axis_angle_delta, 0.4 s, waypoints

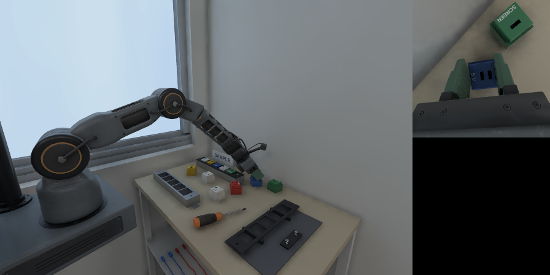R 705 -214 53, 45 -47 -76, -72 -69 0, 37. Base. Camera -28 -588 438, 70 66 -26, 68 -73 -2

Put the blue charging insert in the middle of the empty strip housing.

position: -0.3 0.6 4.5; rotation: -0.43 -0.41 0.81 3.4; gripper: 0.1
base: 0.0 0.0 0.0
